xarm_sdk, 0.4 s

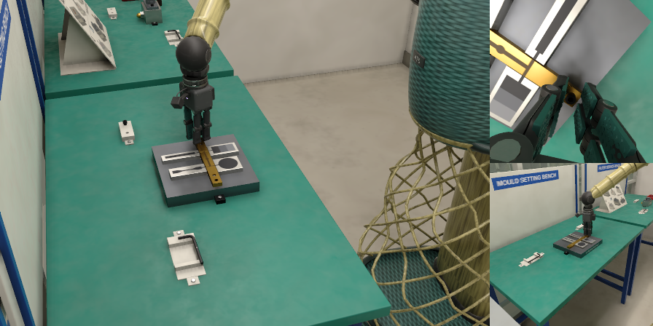R 763 -80 62, 0 0 -100, 44 -90 0, 20. Camera 873 1239 852, -15 -82 -56, -98 18 0
arm.set_servo_cartesian([763.3, -80.0, 62.1, 179.8, 0.3, 26.1])
arm.set_gripper_position(155)

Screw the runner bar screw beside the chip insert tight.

arm.set_servo_cartesian([762.9, -79.1, 62.0, 179.9, 0.3, 27.1])
arm.set_gripper_position(0)
